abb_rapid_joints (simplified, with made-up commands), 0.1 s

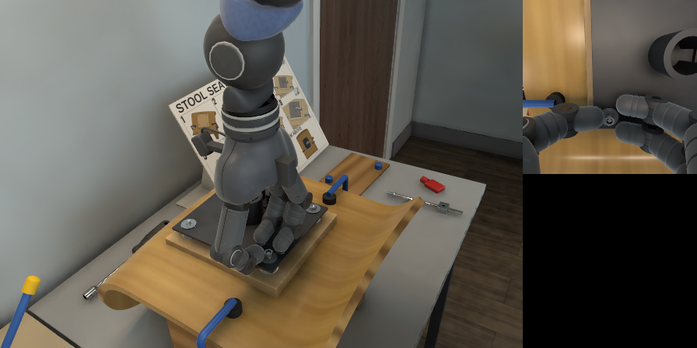R joints -5 129 -1 130 -59 25 -78, 498 -522 233, -1 -1 -100, -81 -59 2, 11, tips 0 -17 158, 15 15 160, -15 16 160. Torso joints 599. Base. Camera 601 -107 625, -21 -81 -54, -95 29 -7
MoveAbsJ [-4.6,129.3,-1.4,130.2,-59.1,24.6,-77.8], v10, fine, tool0;
g_MoveTo 10.9;
Set_thumb [0.0,-17.5,158.4];
Set_index [15.2,15.4,159.7];
Set_middle [-15.2,16.5,160.0];
Set_torso [599.1];
Set_base [0.0,0.0,0.0];

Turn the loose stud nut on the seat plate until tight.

MoveAbsJ [-4.7,130.3,-2.1,130.2,-57.6,24.9,-101.5], v40, fine, tool0;
g_MoveTo 11.1;
Set_thumb [0.0,-17.5,158.3];
Set_index [15.2,15.6,159.8];
Set_middle [-15.2,16.1,159.8];
